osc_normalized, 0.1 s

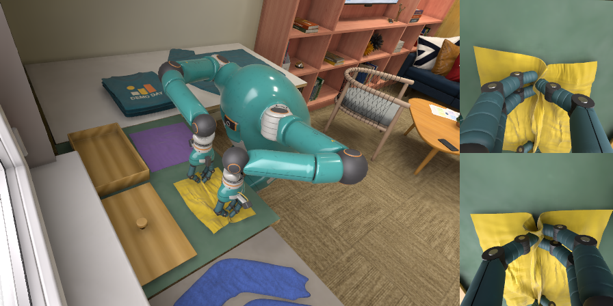R 394 215 16, -1 1 -100, -99 -12 1, 0, tips 0 -5 143, 12 12 145, -12 8 145. L 373 387 18, -6 0 -100, 99 12 -6, 0, tips 0 7 142, 12 -7 145, -12 -6 144. Base. Camera 726 820 724, -46 -62 -64, -86 49 14

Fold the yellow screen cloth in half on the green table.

[0.039, 0.008, 0.065, -0.002, -0.008, 0.001, 1.00, 0.000, 0.008, -0.002, 0.000, 0.000, 0.000, 0.000, 0.000, 0.000, 0.032, 0.005, 0.059, 0.003, -0.025, 0.000, 1.00, 0.000, 0.007, 0.005, 0.000, 0.000, 0.000, 0.000, 0.000, 0.000, 0.000, 0.000, 0.000]
